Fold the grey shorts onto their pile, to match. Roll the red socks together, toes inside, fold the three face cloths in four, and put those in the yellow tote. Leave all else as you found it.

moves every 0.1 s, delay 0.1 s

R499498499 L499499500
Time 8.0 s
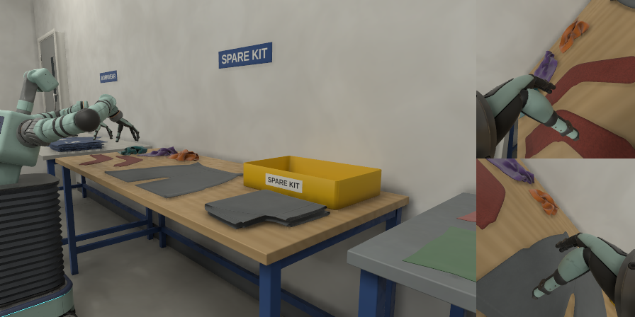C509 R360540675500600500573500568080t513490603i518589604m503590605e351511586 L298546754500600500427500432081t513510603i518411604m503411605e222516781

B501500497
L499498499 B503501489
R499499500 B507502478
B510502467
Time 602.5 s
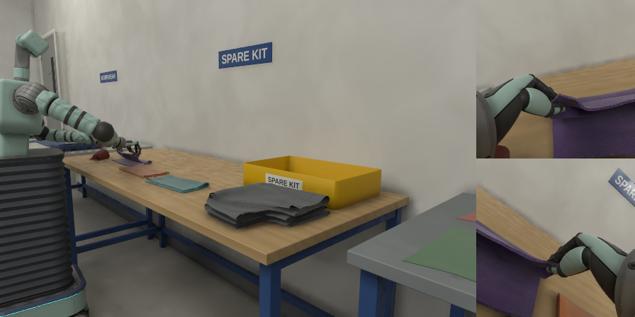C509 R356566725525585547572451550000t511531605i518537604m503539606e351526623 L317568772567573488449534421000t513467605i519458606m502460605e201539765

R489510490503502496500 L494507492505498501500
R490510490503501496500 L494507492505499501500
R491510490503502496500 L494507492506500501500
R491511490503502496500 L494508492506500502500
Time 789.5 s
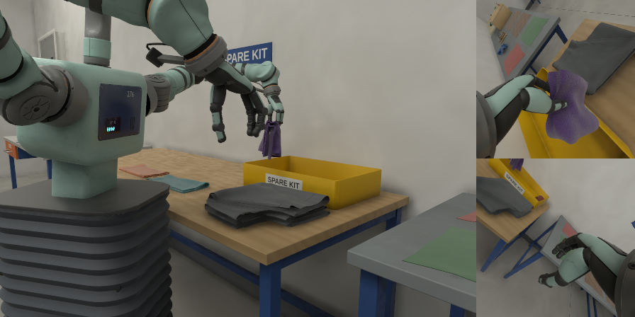C509 R498507386507600505581491558047t513510605i518569605m504569605e408448353 L531517571484596522443473578002t521463605i517444605m502454609e456465596

B500504480
B500504485
Li500518493 B500503489
B500501493
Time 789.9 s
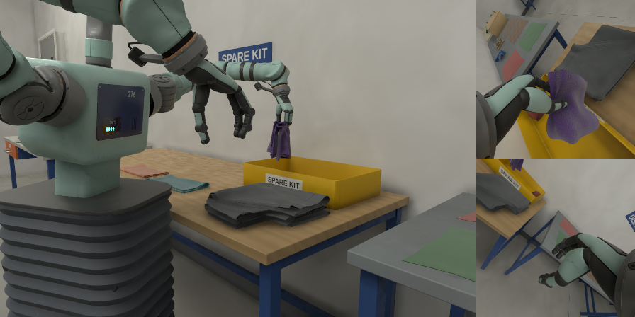C509 R493507381508600505584491553047t513510605i518569605m504569605e401448354 L538517564485596523449472581001t522463605i517444605m502454609e465465594

hold
hold
hold
hold
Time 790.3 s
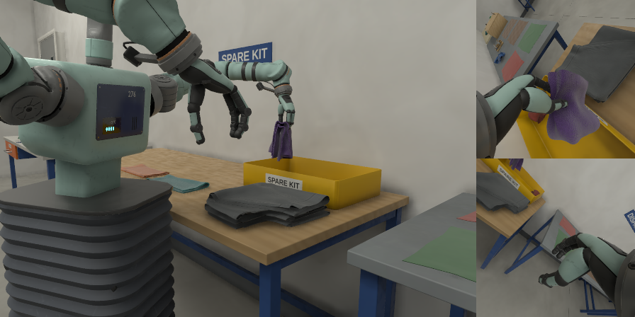C509 R492507381508600505585491552047t513510605i518569605m504569605e400448355 L539517562486596523450472582001t522463604i517444605m502454609e466465593

hold
hold
hold
hold
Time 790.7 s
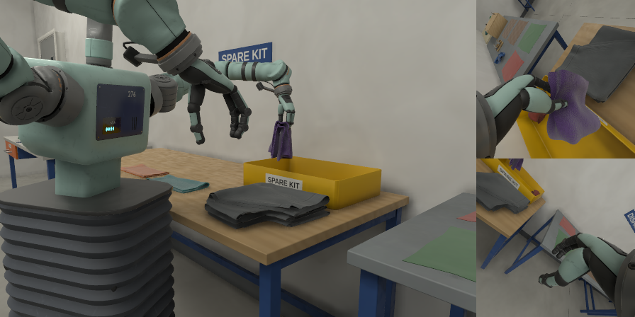C509 R492507381508600505585491552047t513510605i518569605m504569605e400448355 L539517562486596523450472582001t522463604i517444605m502454609e466465593

hold
hold
hold
hold
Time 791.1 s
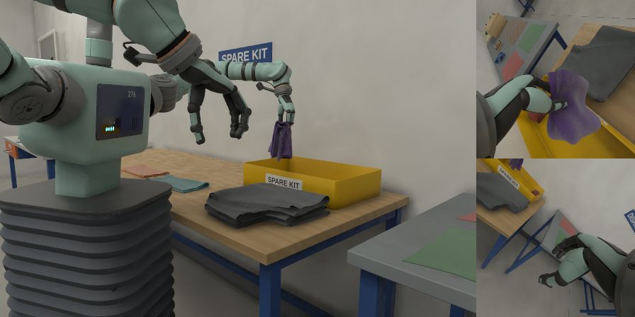C509 R492507381508600505585491552047t513510605i518569605m504569605e400448355 L539517562486596523450472582001t522463604i517444605m502454609e466465593

hold
hold
hold
hold
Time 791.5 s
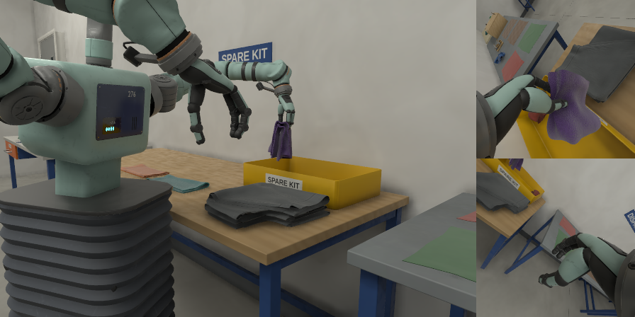C509 R492507381508600505585491552047t513510605i518569605m504569605e400448355 L539517562486596523450472582001t522463604i517444605m502454609e466465593

hold
hold
hold
L498498506500502501500
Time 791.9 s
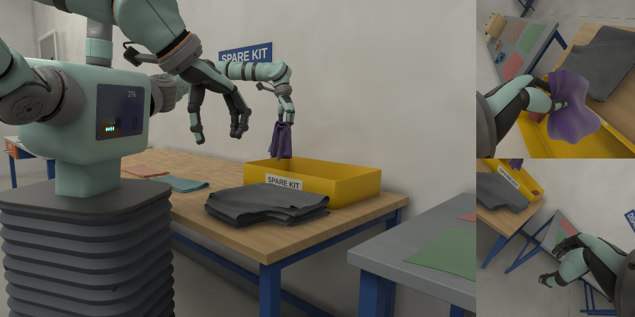C509 R492507381508600505585491552047t513510605i518569605m504569605e400448355 L539517562486596523450472582001t522463604i517444605m502454609e466465593

L497499513501504501500
L496500520501506502500
L495500526501508503500
L495501528501509504500t496468481
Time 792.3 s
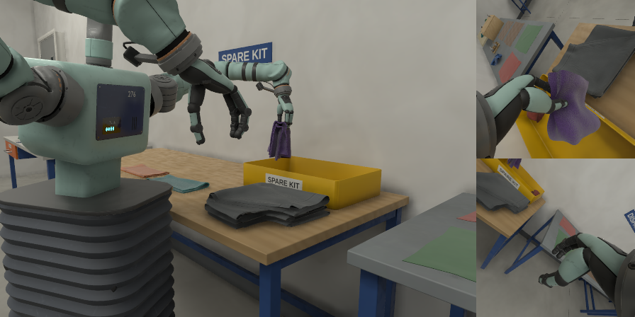C509 R492507381508600505585491552047t513510605i518569605m504569605e400448355 L538517568485596525455471584001t522463604i517444605m502455609e466465594

L495502527502509504500
L495502526502509503500
L495503526502509503500
L494505526502508504500
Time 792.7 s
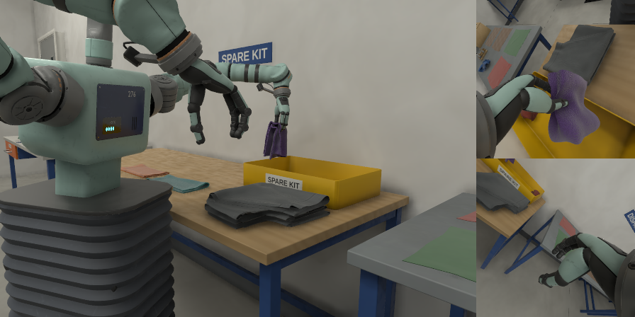C509 R492507381508600505585491552047t513510605i518569605m504569605e400448355 L536519580483594528468468589000t523463604i517445604m502456608e467466593

L494507525503507505500
L494508525504507505500
L494510524504507504500
L495509519503506503500
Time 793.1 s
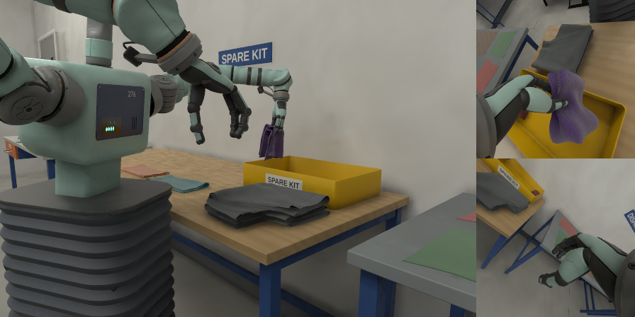C509 R492507381508600505585491552047t513510605i518569605m504569605e400448355 L534522592481592534481463591000t524463604i517445604m502457608e469468593

L496506513503504502500
L497502506502502501500
hold
hold
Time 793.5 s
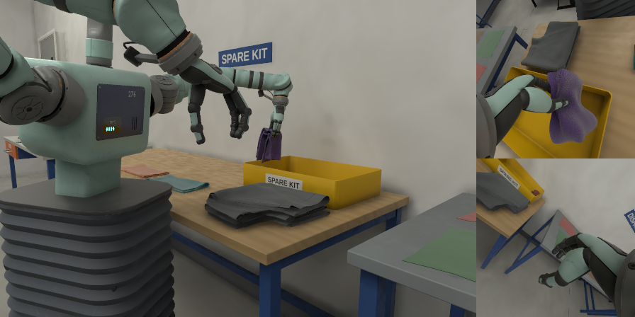C509 R492507381508600505585491552047t513510605i518569605m504569605e400448355 L533526598480590538489459591000t525463604i517445604m502458608e471470592

hold
hold
hold
hold
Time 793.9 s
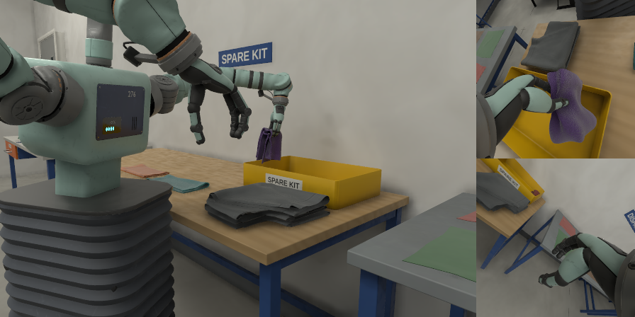C509 R492507381508600505585491552047t513510605i518569605m504569605e400448355 L533526598480590538489459591000t525463604i517445604m502458608e471470592

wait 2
L499498499500502501500
L500498500501505502500
L501499501501507503500
L501500501501508504500
L501501501501509505500
